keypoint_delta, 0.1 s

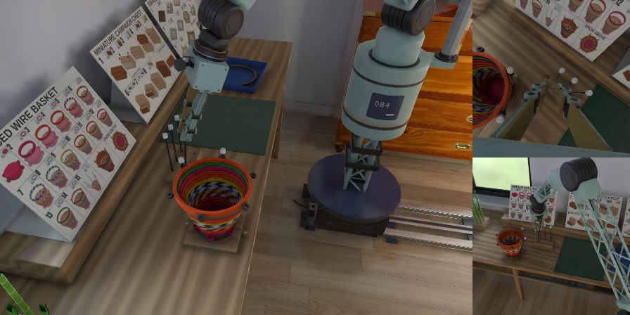R -147 648 859, -32 94 -10, -31 0 95, 26. Base. Camera 859, 0 66 75, 100 0 0

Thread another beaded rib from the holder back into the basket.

R497509500500500500500500500 B500500500
